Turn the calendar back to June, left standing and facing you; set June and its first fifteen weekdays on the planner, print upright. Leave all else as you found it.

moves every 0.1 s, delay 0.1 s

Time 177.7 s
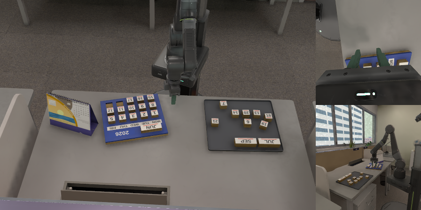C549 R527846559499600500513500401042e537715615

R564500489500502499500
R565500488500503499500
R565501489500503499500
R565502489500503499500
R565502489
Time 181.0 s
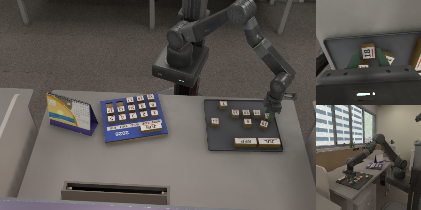C549 R642858543500600500498500400042e597743601

R499499500499500500460
R500499501500500500500
hold
R499498501
R499489501
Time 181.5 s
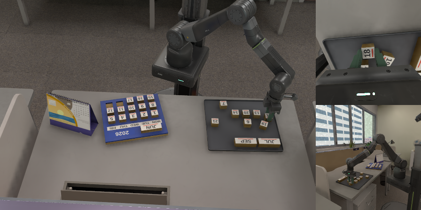C549 R642858543500600500498500400032e597743601

R496480501500499500500
R482474503500493500500
R464473505500486500500
R448479508500480500500
R439488510499475501500
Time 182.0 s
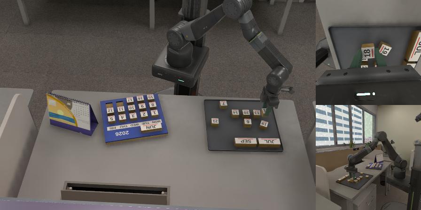C549 R634848543500600500509500400032e589735605

R436493510499472501500
R435494510499469501500
R434495510499467501500
R434497510499465501500
R435498510499464501500
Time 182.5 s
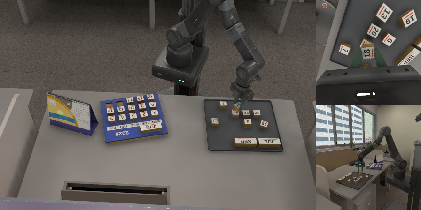C549 R599844547501600498560498420032e570722610

R435498510499463501500
R435498510498461500500
R435498510498460500500
R435499510499460500500
R435499510499460500500
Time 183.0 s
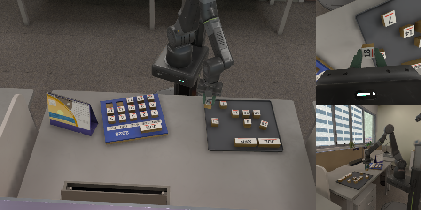C549 R563843552503600496598496480032e552716616

R434500510499459500500
R434500510499459500500
R435501510500460500500
R435501510500461500500
R434501510500462500500
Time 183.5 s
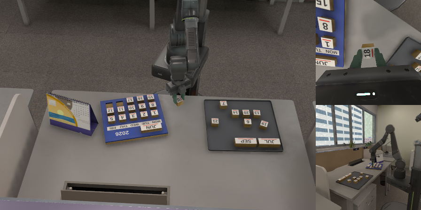C549 R527843556508600499584494554032e537714616

R434501510500463499500
R434502510500464499500
R434503511500466500500
R434504511500468500500
R434505510501470500500
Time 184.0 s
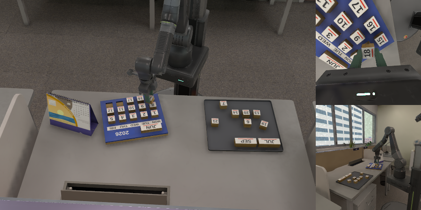C549 R491844561509599504530493595032e521718610

R437506509501473501500
R443507508500477501500
R458507507500484500500
R474507504500490500500
R488504502
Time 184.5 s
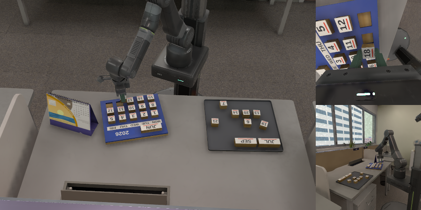C549 R460848564507599508485493599032e505724604

hold
R500500500500500501500
hold
hold
R501505499
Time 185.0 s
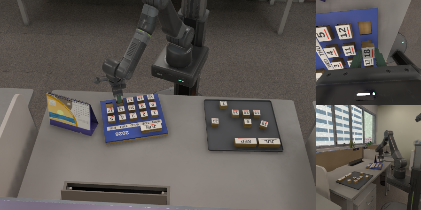C549 R457849565506599509481493598032e503726603

R501511499
R500511500
R500507501
R499502499
R498501497499500501500
